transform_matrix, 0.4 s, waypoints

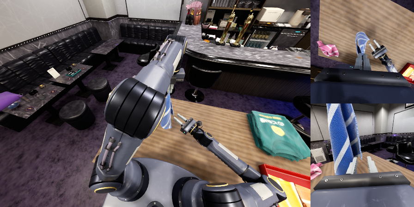R 478 -33 192, 53 85 0, 85 -53 0, 30. L 468 45 442, 1 -1 -100, 24 -97 1, 3. Base. Camera 48 17 822, 63 16 -76, 25 -97 0
right matrix: -0.002 0.847 0.532 0.478 -0.001 -0.532 0.847 -0.033 1.000 0.001 0.002 0.192; gripper: 0.030
left matrix: 0.972 0.235 0.005 0.468 0.235 -0.972 -0.007 0.045 0.003 0.008 -1.000 0.442; gripper: 0.003
base: 0.000 0.000 0.000

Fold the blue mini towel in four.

right matrix: -0.001 0.846 0.533 0.497 0.000 -0.533 0.846 -0.004 1.000 0.001 0.000 0.191
left matrix: 0.971 0.237 0.005 0.468 0.237 -0.971 -0.008 0.045 0.003 0.008 -1.000 0.442; gripper: 0.001
